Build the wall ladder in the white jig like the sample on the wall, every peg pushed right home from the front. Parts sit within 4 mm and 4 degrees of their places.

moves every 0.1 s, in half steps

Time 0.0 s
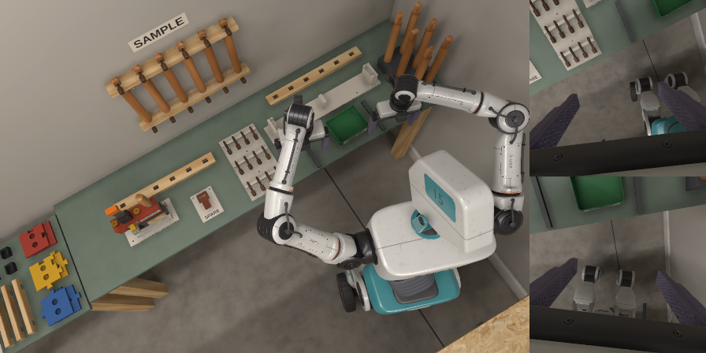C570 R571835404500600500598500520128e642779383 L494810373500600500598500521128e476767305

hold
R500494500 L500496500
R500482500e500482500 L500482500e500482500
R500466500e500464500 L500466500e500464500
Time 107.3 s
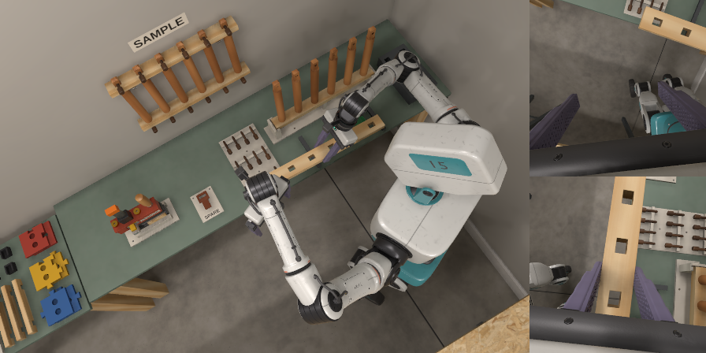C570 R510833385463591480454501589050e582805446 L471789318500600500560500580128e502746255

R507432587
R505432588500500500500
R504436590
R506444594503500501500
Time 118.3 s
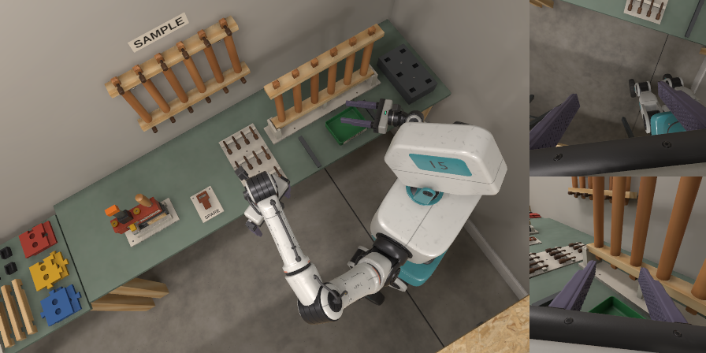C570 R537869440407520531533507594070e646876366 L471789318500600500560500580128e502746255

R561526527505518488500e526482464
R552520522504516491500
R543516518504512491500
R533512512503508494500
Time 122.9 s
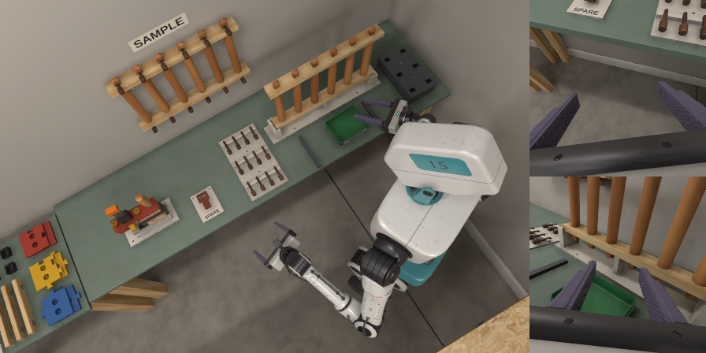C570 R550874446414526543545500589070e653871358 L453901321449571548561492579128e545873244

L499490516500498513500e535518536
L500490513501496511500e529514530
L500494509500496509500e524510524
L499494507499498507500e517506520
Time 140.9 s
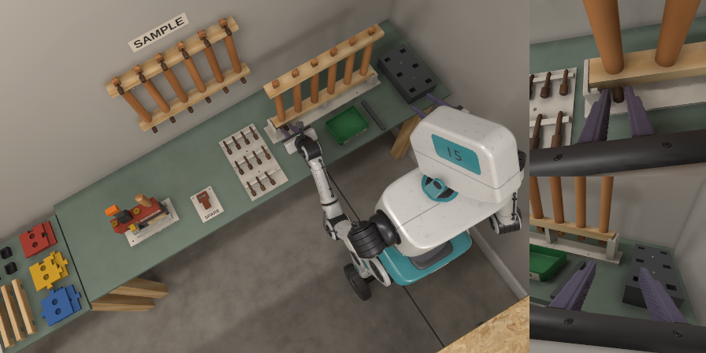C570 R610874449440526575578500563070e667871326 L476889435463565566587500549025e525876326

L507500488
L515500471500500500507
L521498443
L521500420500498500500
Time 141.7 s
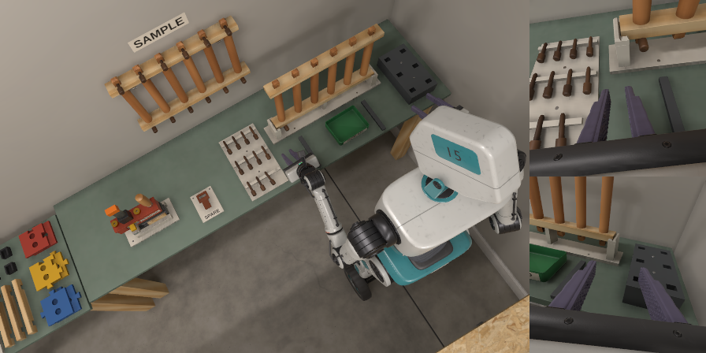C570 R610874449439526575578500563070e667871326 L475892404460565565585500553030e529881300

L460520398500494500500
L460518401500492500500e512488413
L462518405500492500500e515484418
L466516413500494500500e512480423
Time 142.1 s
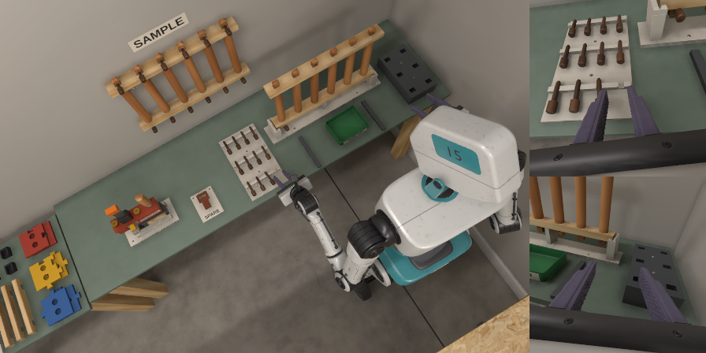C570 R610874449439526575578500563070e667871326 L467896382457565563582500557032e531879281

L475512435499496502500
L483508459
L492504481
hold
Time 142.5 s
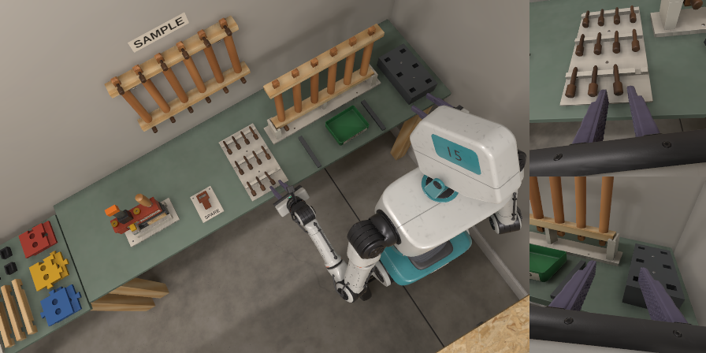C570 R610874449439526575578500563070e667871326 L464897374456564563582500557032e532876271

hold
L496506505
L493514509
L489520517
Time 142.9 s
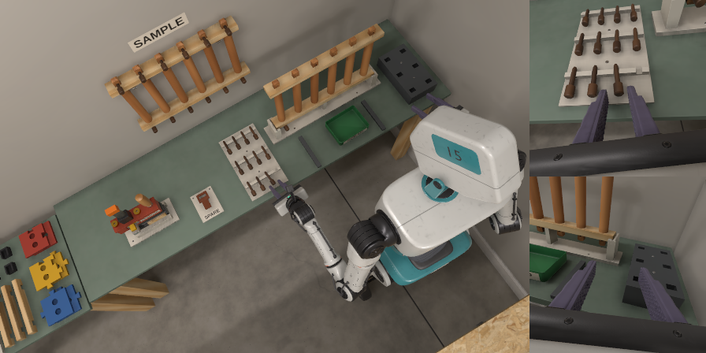C570 R610874449440526575578500563070e667871326 L463899376456565562582500558032e531876272

L486522522501498498500
L487518520
L492514514500500500500
hold
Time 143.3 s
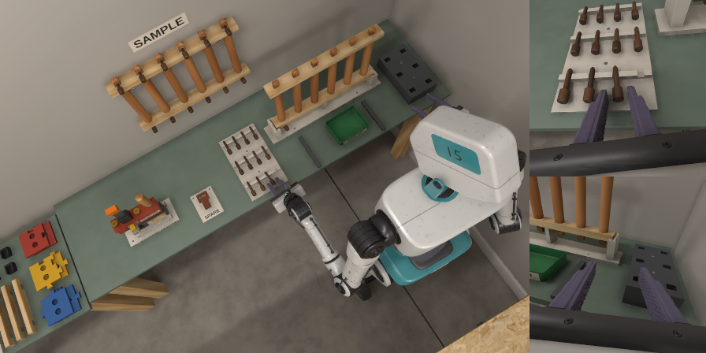C570 R610874449440526575578500563070e667871326 L460903379456565562581500558032e530877276

L499502502
L499500502500500500468
hold
L500500500
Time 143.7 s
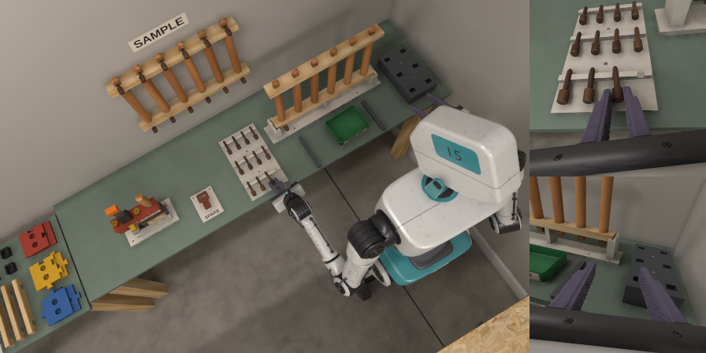C570 R610874449440526575578500563070e667871326 L460903380456565562581500558017e530877277

hold
L500498500
L500486500
L503470502
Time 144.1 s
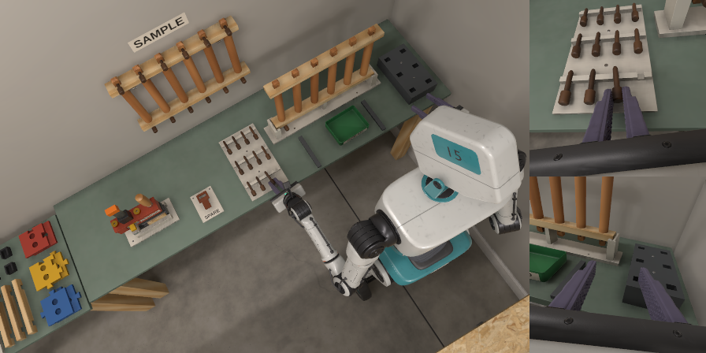C570 R610874449440526575578500563070e667871326 L460901380456565562581500558016e529877277

L521460522
L541458545
L559464564500502500500
L571474572
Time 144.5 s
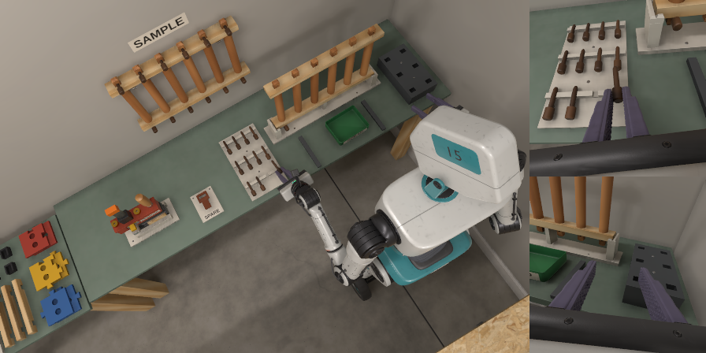C570 R610874449440526575578500563070e667871326 L470893390456565562582500558016e530880285

L575482576500504500500
L576486579500506500500
L576490579500506500500
L577492580501506498500
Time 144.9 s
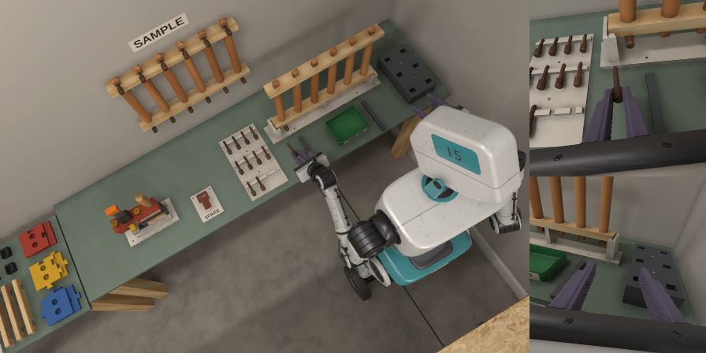C570 R610874449440526575578500563070e667871326 L487890407458565564584500555016e537882300

L577496580501508498500e504498554
L574498580500510500500e482496549
L554500580500508500500e484492556
L534500577501506498500e482490559
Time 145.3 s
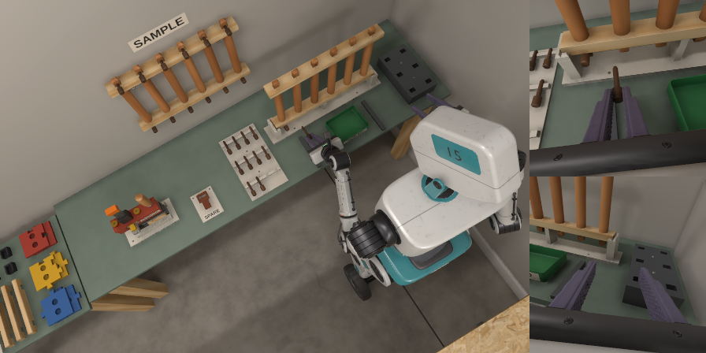C570 R610874449440526575578500563070e667871326 L501889425462565566586500550016e537881313

L512500560e477490546
L492500537
R500498500 L489500517
L496500505
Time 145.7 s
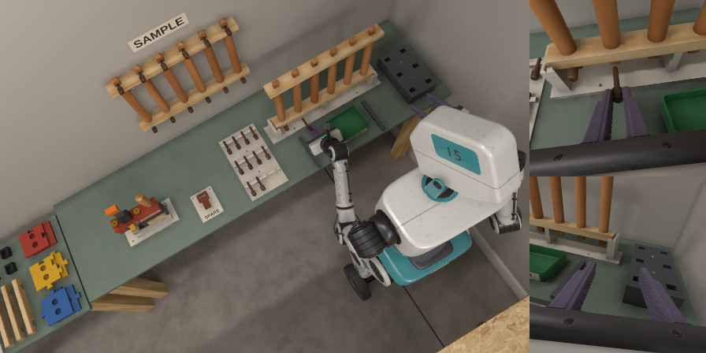C570 R610874449440526575578500563070e667871326 L500889433463565567587499549016e533879321

hold
hold
hold
L495500506499500502500
L491500515
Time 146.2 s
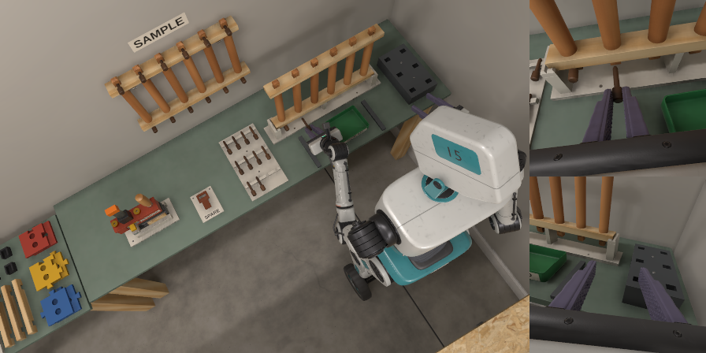C570 R610874449440526575578500563070e667871326 L500889433462565566587500549016e533879321

L487500523
L488500526498500499500
L487500523
L490498520
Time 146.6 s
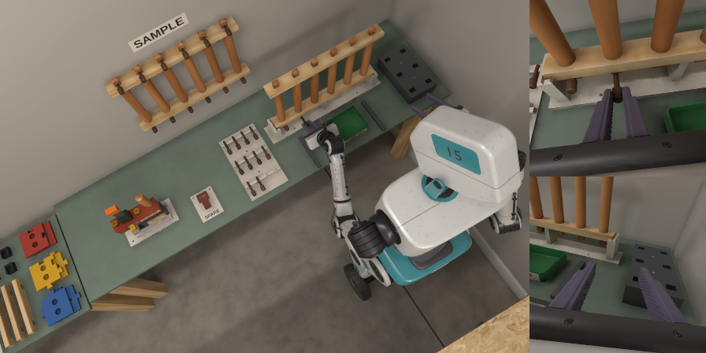C570 R610874449440526575578500563070e667871326 L497889439463565566587500549016e531877326

L490498520
L487500523
L484502528
L482502529
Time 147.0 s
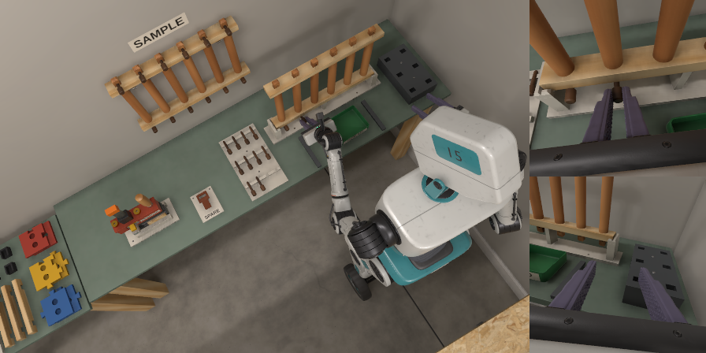C570 R610874449440526575578500563070e667871326 L495889443463566566587500549016e530876330

L485500526
L488500519
L492500514
hold
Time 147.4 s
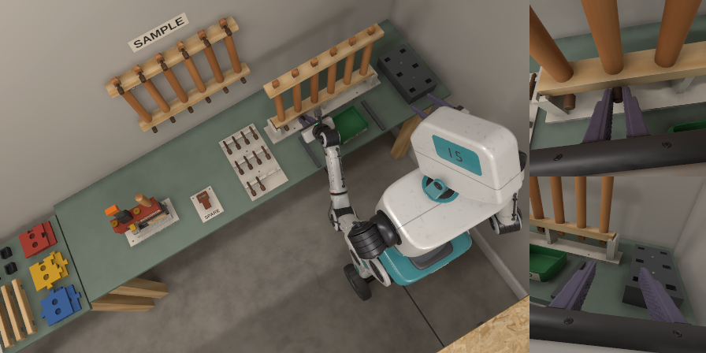C570 R610874449439526575578500563070e667871326 L494890445463566565587500549016e529874333

hold
L495498506503500502500
L497498500503500502510
L497498500503500502508
hold
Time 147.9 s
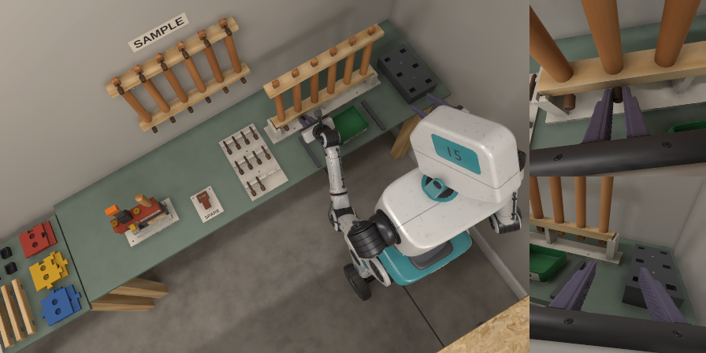C570 R610874449440526575578500563070e667871326 L494890445463566566587500549017e529875332

L499498502
L501500498
L507500488
L512498474
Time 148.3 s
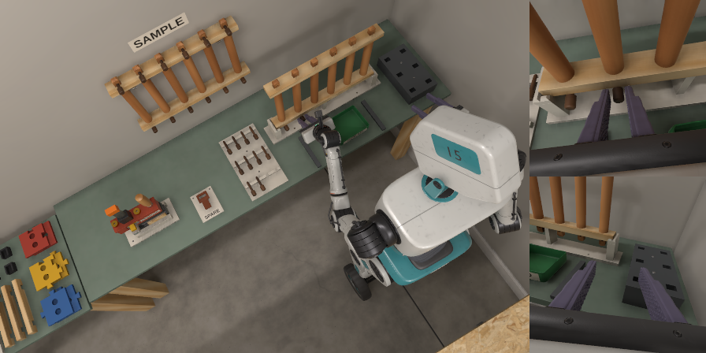C570 R610874449440526575578500563070e667871326 L494889444462565566587500549024e529875331

L521498450
L519498429500500500508
L495498418
L465500415
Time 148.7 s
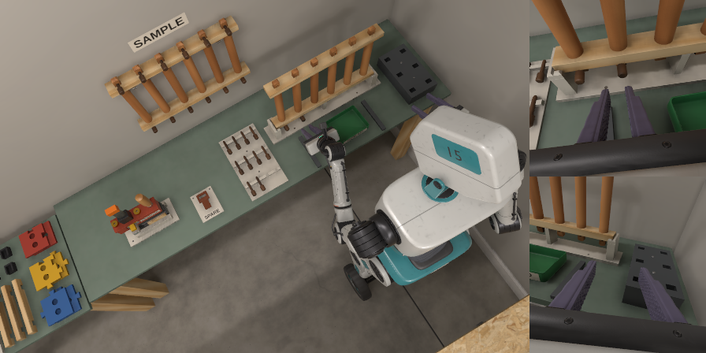C570 R610874449439526575578500563070e667871326 L496889430462565566587500549033e531879319

L445500414
L442500415
L442502418500500500500
L440504418
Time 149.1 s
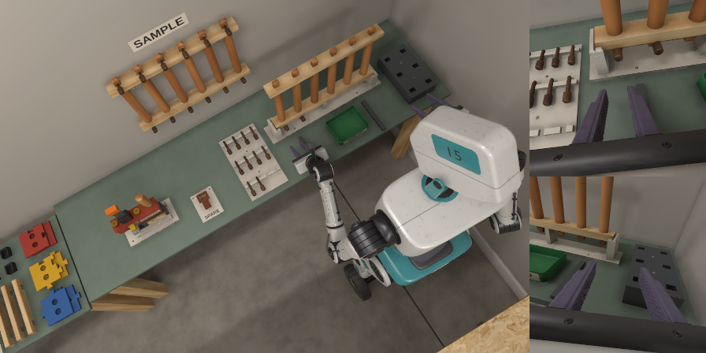C570 R610874449439526575578500563070e667871327 L484889411463565566587500549032e525881302

L440508418
L440512418
L440514421
L440518421
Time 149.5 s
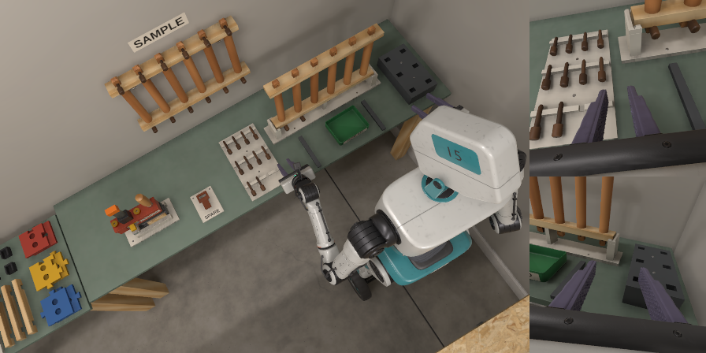C570 R610874449439526575578500563070e667871326 L471891393463565566587500549032e520877284

L440520421
L440522421
L444520426
L449518435502500501500
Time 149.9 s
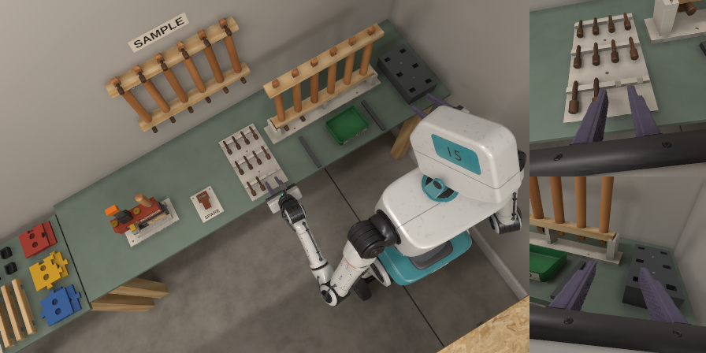C570 R610874449439526575578500563070e667871326 L458895376463565567587500549032e517870267

L462514451
L476510469
L490504487
hold
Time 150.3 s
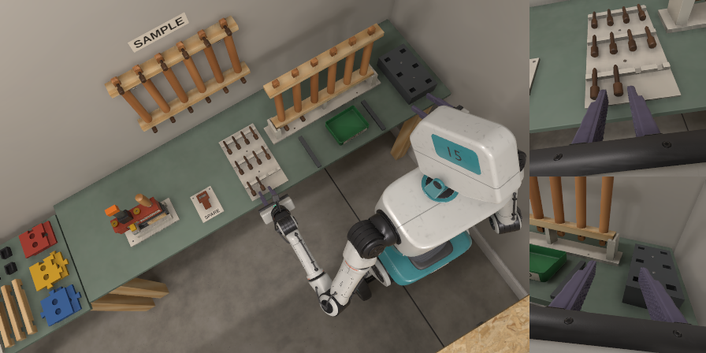C570 R610874449439526575578500563070e667871326 L452897369463564567587500549032e516866260

L500500500
hold
L500502500
L498506506
L494512511
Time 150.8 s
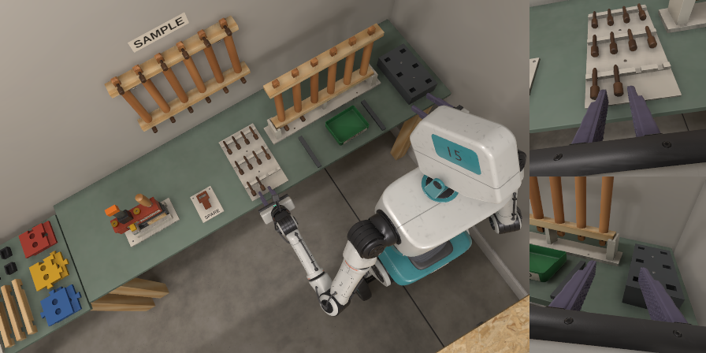C570 R610874449440526575578500563070e667871326 L452898369463564567587500549032e516866260

L491518518
L490522520
L491520518498500499500
L493514512
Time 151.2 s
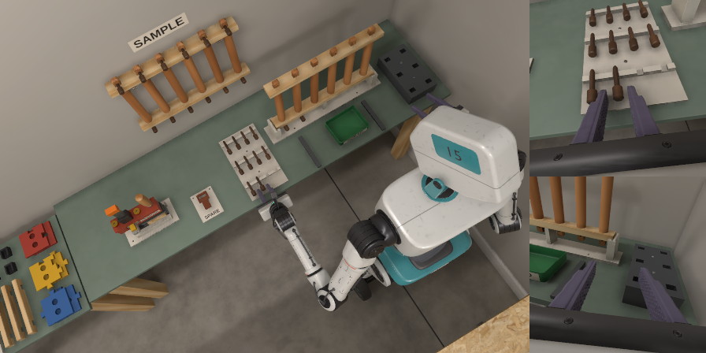C570 R610874449440526575578500563070e667871326 L450902373463565567587500549032e514868265

L497506508
hold
hold
L500500500500500500468
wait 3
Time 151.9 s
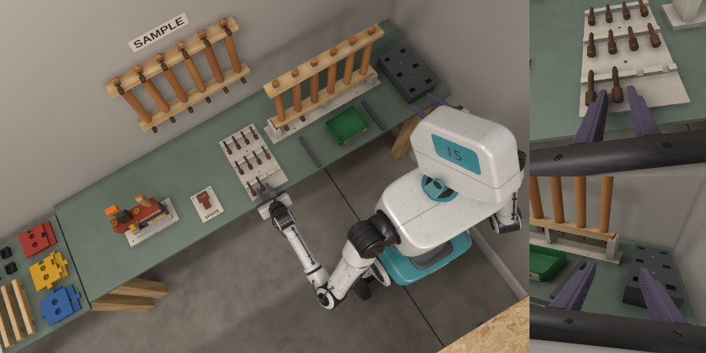C570 R610874449440526575578500563070e667871326 L450903374463565567587500549032e514868265

hold
hold
L500498500
L500486500
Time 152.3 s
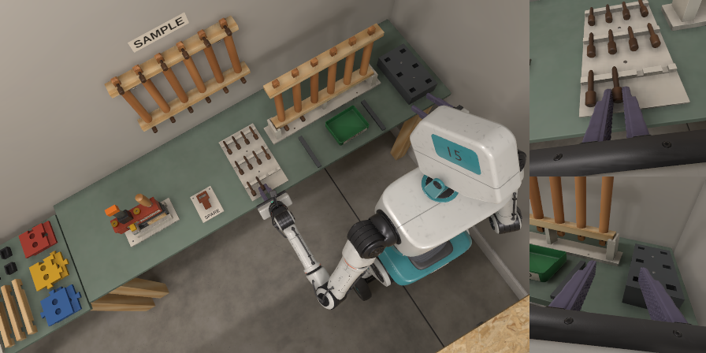C570 R610874449440526575578500563070e667871326 L450903374463565567587500549016e514868265

L503472502
L519464517
L540460536
L561468555501500498500
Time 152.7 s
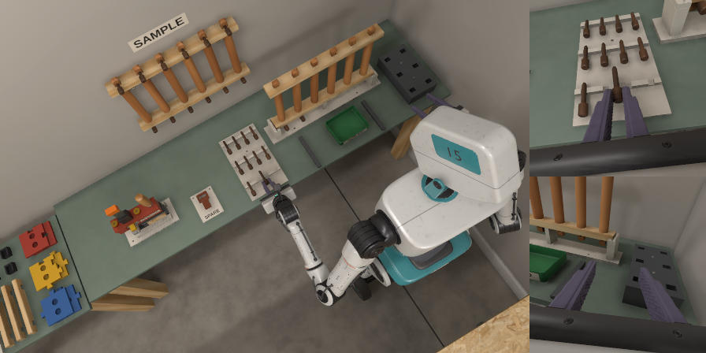C570 R610874449440526575578500563070e667871326 L456895379463565566587500549016e513870268

L574480565502500497500
L579486568
L579486568501500498500
L579486568502500497500
